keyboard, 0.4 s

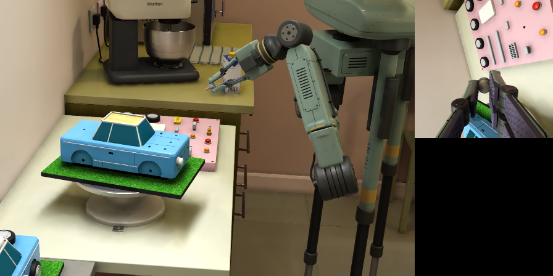R 52 555 1717, -74 62 27, 55 78 -29, 13. Base. Camera 1662, 2 38 92, 100 -5 0

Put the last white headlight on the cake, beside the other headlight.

> d5 f13 s96 i6 q3 j13 x13
